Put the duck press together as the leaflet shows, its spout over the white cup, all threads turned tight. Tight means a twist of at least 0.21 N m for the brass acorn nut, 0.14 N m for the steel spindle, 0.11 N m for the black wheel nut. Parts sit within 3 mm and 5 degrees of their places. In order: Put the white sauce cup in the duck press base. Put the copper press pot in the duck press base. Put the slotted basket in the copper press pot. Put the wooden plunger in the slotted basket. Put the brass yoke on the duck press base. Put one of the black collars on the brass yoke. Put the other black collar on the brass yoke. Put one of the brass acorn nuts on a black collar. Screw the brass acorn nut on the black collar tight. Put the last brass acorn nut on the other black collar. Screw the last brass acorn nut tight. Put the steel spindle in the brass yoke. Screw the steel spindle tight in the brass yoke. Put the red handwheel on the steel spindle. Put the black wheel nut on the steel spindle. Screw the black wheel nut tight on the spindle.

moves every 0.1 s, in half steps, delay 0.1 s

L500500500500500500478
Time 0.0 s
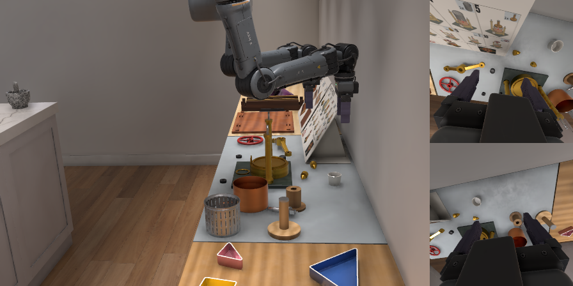C518 R604617655500600500489500401094e527573609 L592629754500600500489500401094e516574709

R500496484498502499500 L504510501500498500500
R498488462497506497500 L510528503500496500500
R496482434495508496500 L510544503500496500500
R496476412494512495500 L507554504500496500500
R497474400492514493500 L504550501
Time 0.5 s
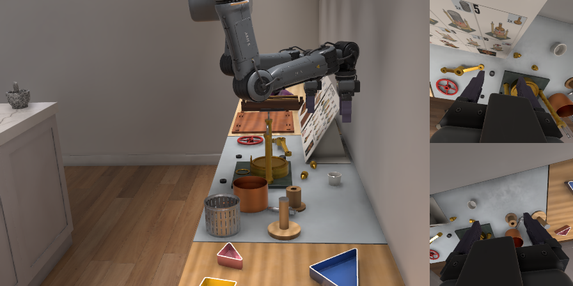C518 R604614642503600497482497402094e524574600 L594638755500600500492500400072e515575716

R495474398492514493500 L502536501
R496472397492514493500 L500520500
R496472397492514493500
R498474398492514491500
R498474398492514491500
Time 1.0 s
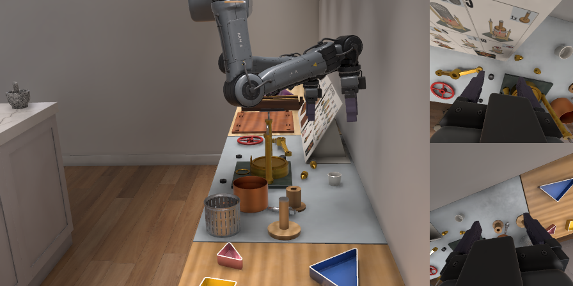C518 R603606613510599489469493405094e516574586 L594643755500600500492500400072e514575719

R498472398492514493500
R499472399494514492500
R499474399492514491500
R497474400492514491500
R497472400492514491500
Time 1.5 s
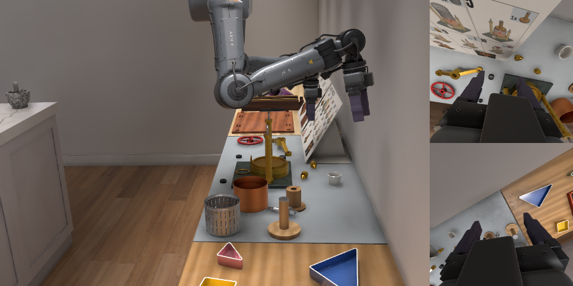C518 R602598585516597481456490411094e509572577 L594643755500600500492500400072e514575719

R495472398494514492500
R495472398493514489500
R495474398493514489500
R492472398493514489500
R491472400493514489500
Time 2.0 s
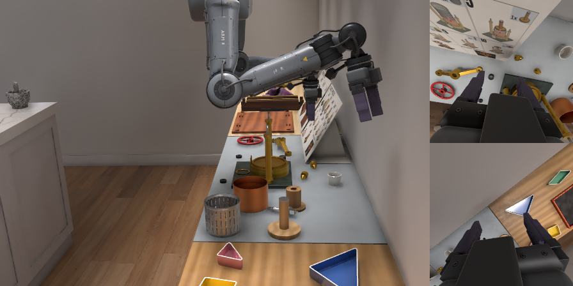C518 R600590557522594474443491418094e504572575 L594643755500600500492500400072e514575719

R489474399493514489500
R488474397495514488500
R487474399495514488500
R485474400493514489500
R485474400495514488500
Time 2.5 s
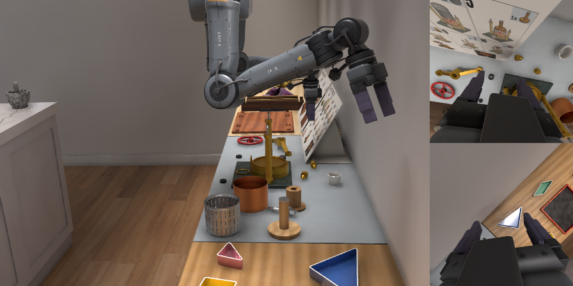C518 R596583529528590466432494427094e506573579 L594643755500600500492500400072e514575719

R487474399495514488500
R485476403495514488500
R484476408495512488500
R489484427495510490500
R493490449498506493500
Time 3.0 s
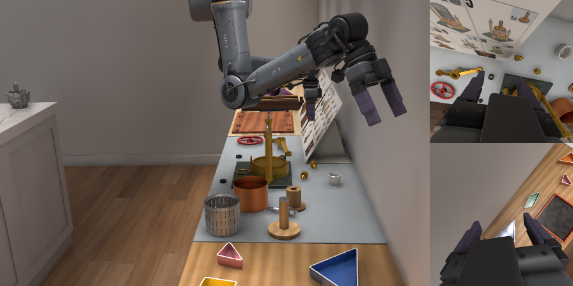C518 R592577504534585459424499435094e517573582 L594643755500600500492500400072e514575719

R497496473498504496500
R499500492
hold
hold
hold
hold
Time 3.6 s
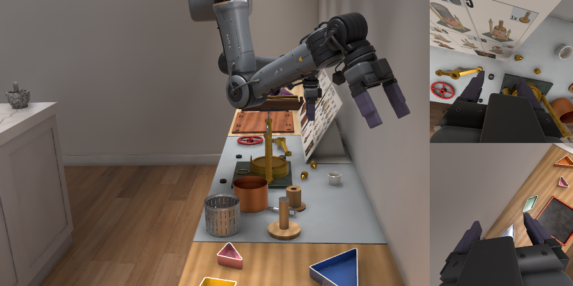C518 R592577500535584458423500436094e520573582 L594643755500600500492500400072e514575719

B500499498
B498493489
B493483474
B489473458
B486465445
B484460437
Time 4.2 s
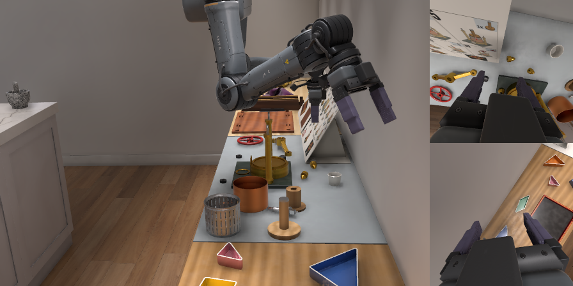C518 R571577485530584455417500444094e504573571 L598643738500600500482500402072e515575708

B482459435
B483461438
B486466447
B490474459
B494485475
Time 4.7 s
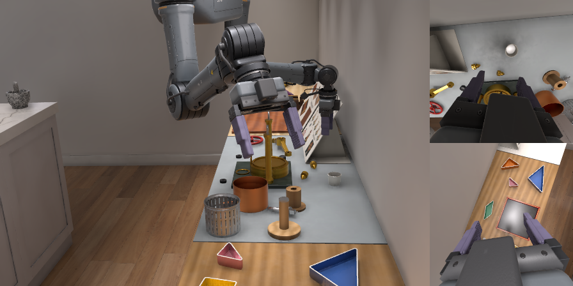C518 R521576457520584450407500463094e478573557 L601643698500600500462500407072e514575690

hold
hold
hold
R498498499
hold
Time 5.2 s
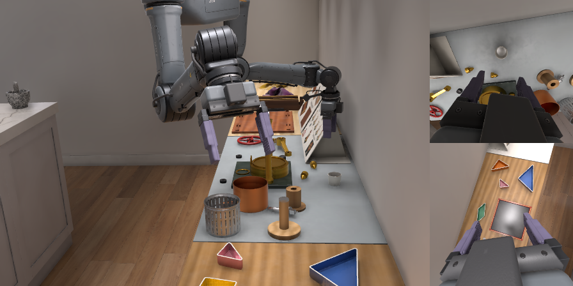C518 R511577453518584449406500467094e472573555 L601643691500600500458500409072e514575686

hold
L507526501500498500500
L514556499
L517580499500496500500
L518594497500496500500
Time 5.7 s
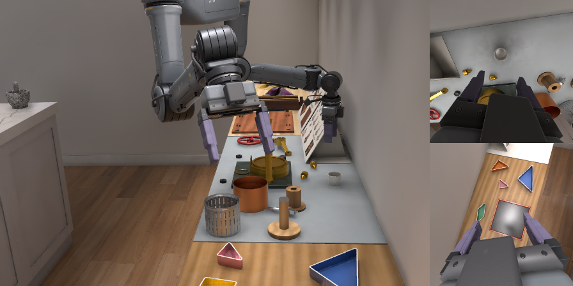C518 R511576453518584449406500467094e471573555 L603651691500600500459500409072e518575692

L516598500500496500500
L514590502500496500500
L508566499500496497500
L504540498500498497500
L501520498
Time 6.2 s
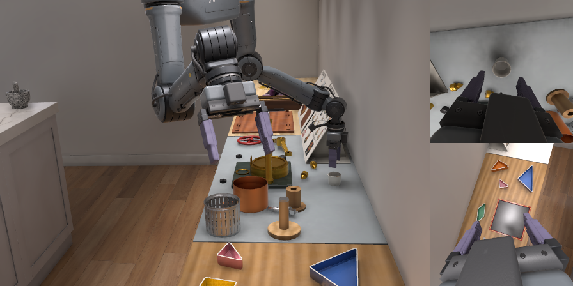C518 R511576453518584449406500467094e471573555 L606674691500600500463500407072e529574696

hold
hold
hold
L500520500500498500500
L500542500
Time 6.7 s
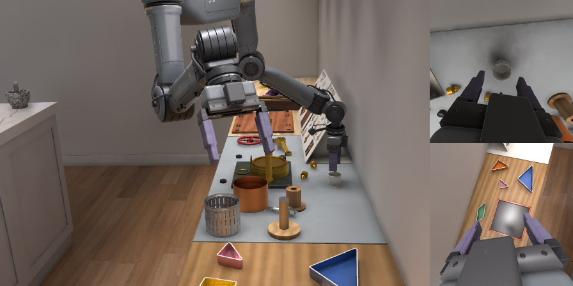C518 R511576453518584449406500467094e471573555 L606677691500600500464500407072e531574696

L501548498
L500544500
L500534500
L500524500
L500512500
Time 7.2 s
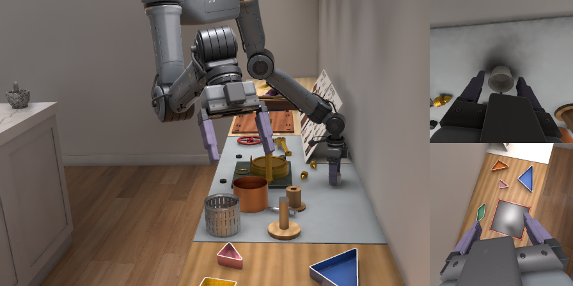C518 R511576453518584449406500467094e471573555 L606688690500600500464500407072e539573695

hold
hold
L500500500500500500473
hold
L500500500
hold
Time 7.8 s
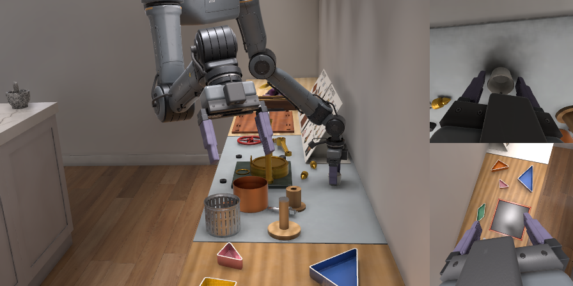C518 R511576453518584449406500467094e471573555 L606688690500600500464500407054e540573695

hold
hold
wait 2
L500480500
L502456501500498500500
L503434508499496502500
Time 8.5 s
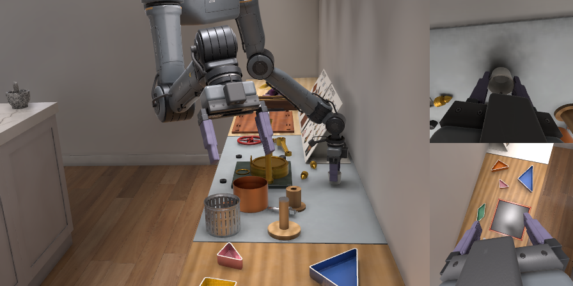C518 R511576453518584449406500467094e471573555 L607685690500600500464500407050e538573695

L508420515499494502500
L514414520500492500500
L516416521500492500500
L517426520500494500500
L518436518502494501500
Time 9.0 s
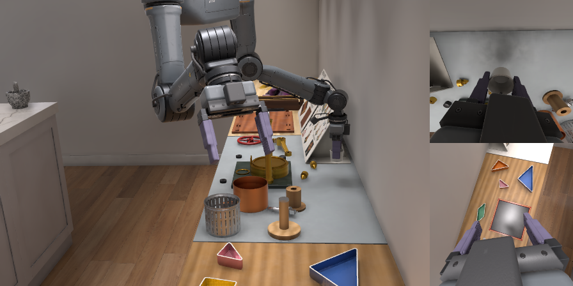C518 R511576453518584449406500467094e471573555 L610662696500600500470500405050e526574695

L517454514
L511472509499498502500
L503488505
L500496500
hold
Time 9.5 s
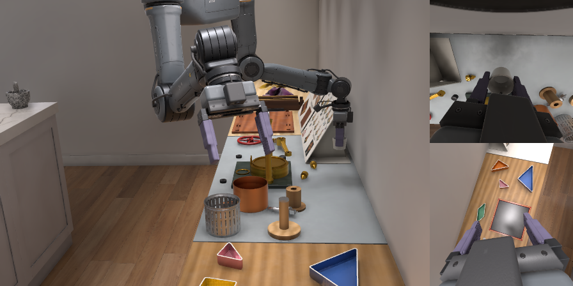C518 R511576453518584449406500467094e471573555 L612654698500600500472499404050e527575693

hold
hold
B495497505
B486490513
B477482521
B468474529
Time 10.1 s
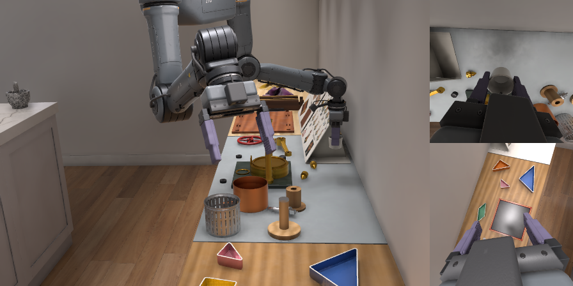C518 R511577453520584449407500463094e467573553 L603654701499600500476499403050e518575693

B461468536
B456464541
B453462544
B451460546
B452460545
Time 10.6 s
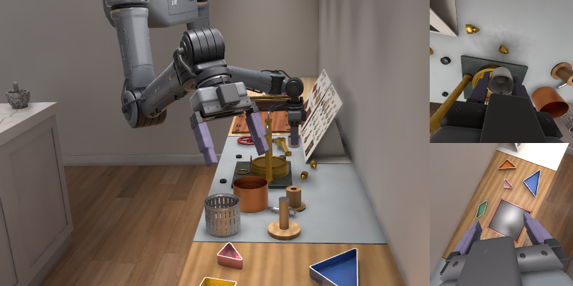C518 R509577451528584453414500449094e450573543 L560654711500600499491499400050e478575689

L501500498 B454462543
B458465540
B463470535
B470476528
B478483520
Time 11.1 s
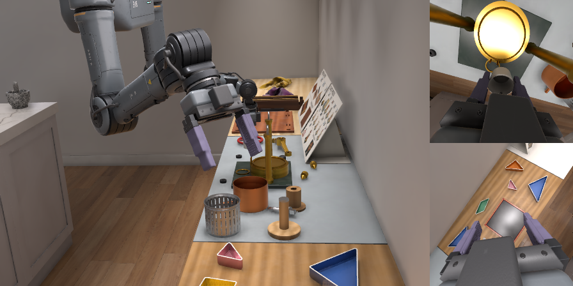C518 R507576448534584458422500437094e436573531 L521655713500600499506499400050e443575680

B488491511
hold
hold
hold
hold
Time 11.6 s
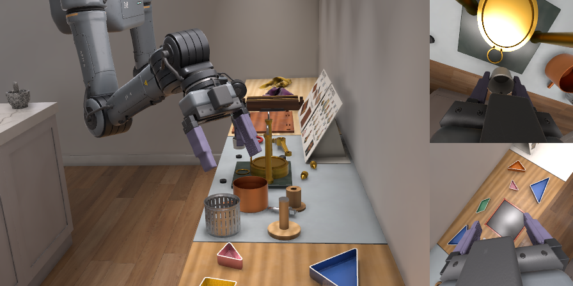C518 R507576448535584458423500436094e434573530 L516654713500600499508499400050e438575678

hold
hold
L502482507
L505474515500498500500
L513508527500496500500
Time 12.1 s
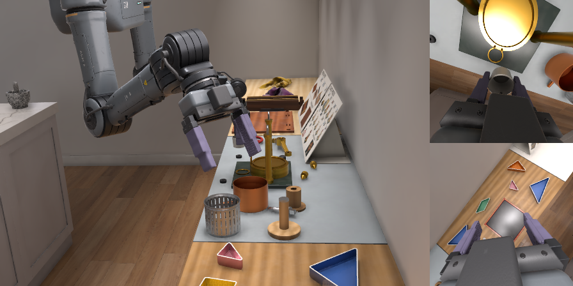C518 R507576448535584458423500436094e434573530 L517651715500600499508499400050e439575678

L517552536500494500500
L512580526501494498500
L505590510501494498500
L497586500
L499574502503496500500
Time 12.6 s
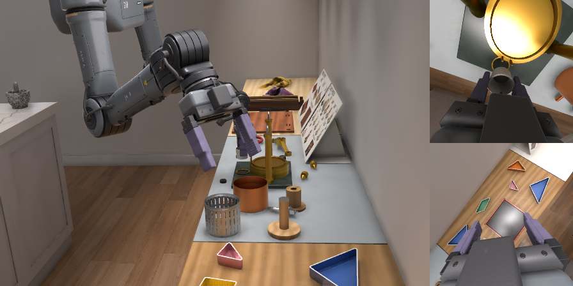C518 R507576448535584458423500436094e434573530 L519672720500600499513499401050e448572688

L500550500
L500528500500498500500
L500512500
L500504500
hold
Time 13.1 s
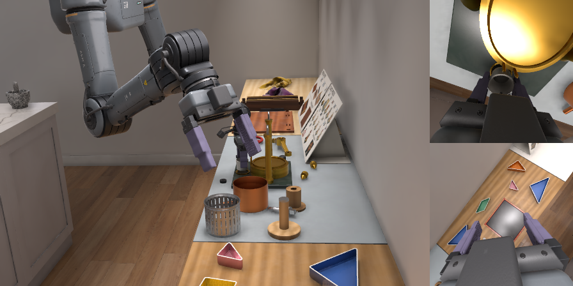C518 R507576448535584458423500436094e434573530 L519679720500600500515500401050e453571690

hold
hold
L500502500
L499504502501500498500
L500504503
L500506500
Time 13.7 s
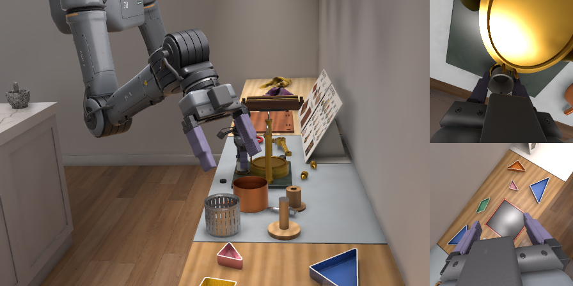C518 R507576448535584458423500436094e434573530 L519680720500600501515501401050e453571690

L503508500
L502510501
L499510502
L499508502
L500506500500500500516
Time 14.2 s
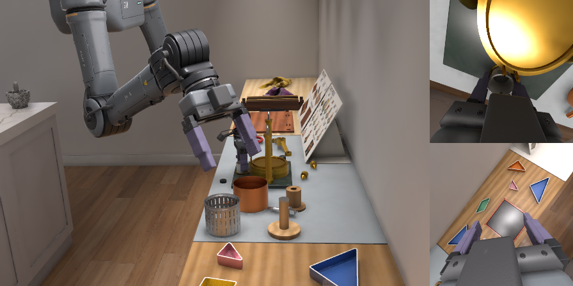C518 R507576448535584458423500436094e434573530 L519683720500600501515501401050e456570690

hold
hold
L500500500
hold
hold
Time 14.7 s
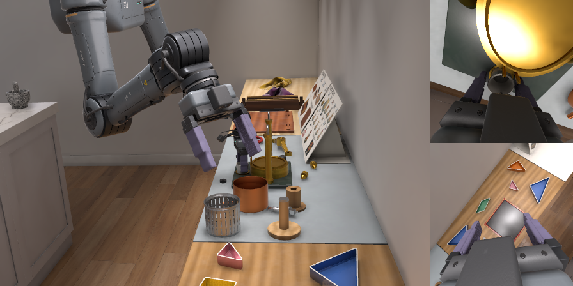C518 R507576448535584458423500436094e434573530 L519683720500600501515501401066e457570691

hold
hold
L500478500
L500456497500498500466
L496440486500490500500
L496432468498482499500
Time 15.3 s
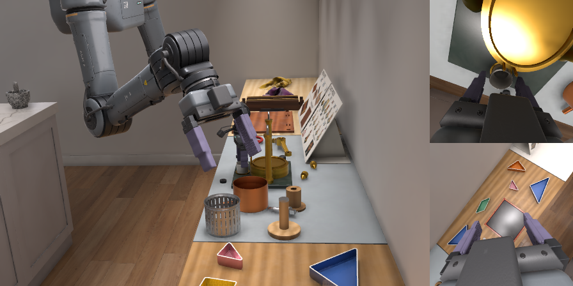C518 R507577448535584458423500436094e434573530 L519675719500600501518501402066e449572687

L493440441500474500500
L489454417499470502500
L488470403499470502500
L488482400500468500500
L486490396500468500500
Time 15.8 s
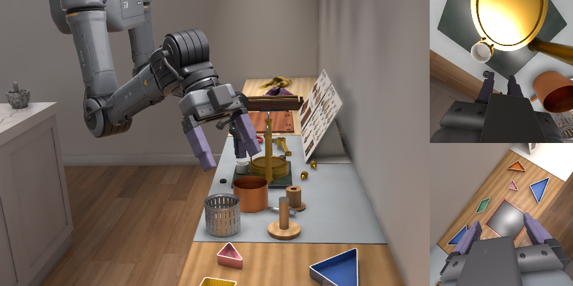C518 R507576448535584458423500436094e434573530 L517663700500600500541500409032e438575675

L486498396499468502500
L488504397500468500500
L489506399500470500500
L490508404500472500500
L491510416500474500500
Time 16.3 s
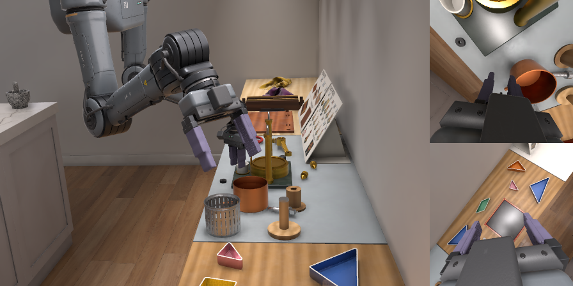C518 R507576448535584458423500436094e434573530 L513664669500600500568500427032e429575664

L491510440500480500500
L496508462498488499500
L499504483
L500500494
hold
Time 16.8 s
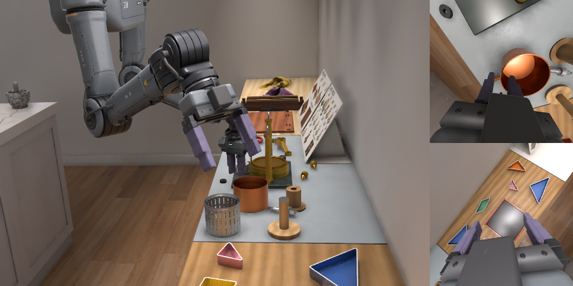C518 R507576448535584458423500436094e434573530 L512665660501600500575499434032e429574661

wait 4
L502500501
hold
hold
hold
L502522501500502503500
L502544501500506503500
L502550501
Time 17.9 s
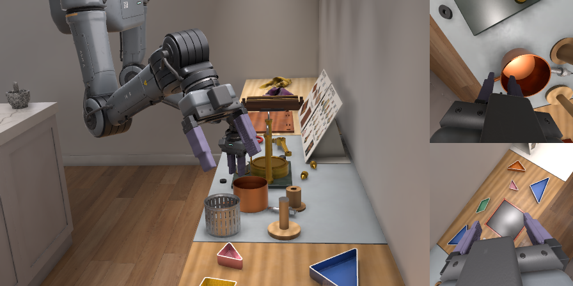C518 R507576448535584458423500436094e434573530 L512669660499600500575500433032e432575661

L499548502
L500538500
L501528498
L500514500
hold
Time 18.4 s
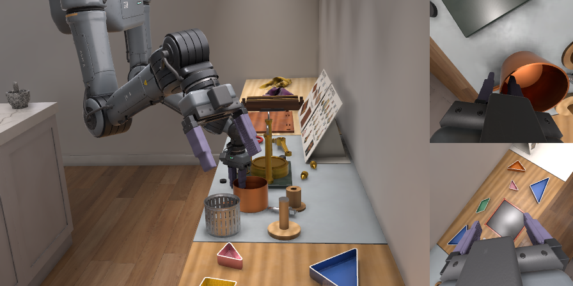C518 R507576448535584458423500436094e434573530 L512679660499600500574500432032e437575660

hold
L500500500500500500468
hold
hold
hold
hold
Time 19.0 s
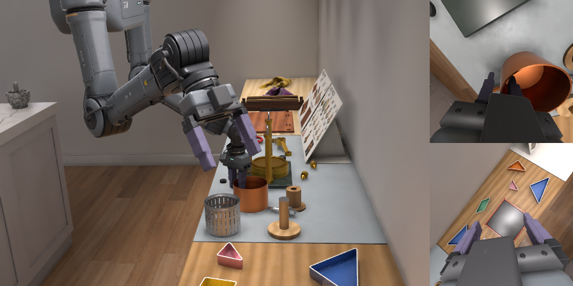C518 R507576448535584458423500436094e434573530 L512679660499600500574500432019e437575660

hold
L500500500
hold
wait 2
L502472501500500500500
L502440504500502500500
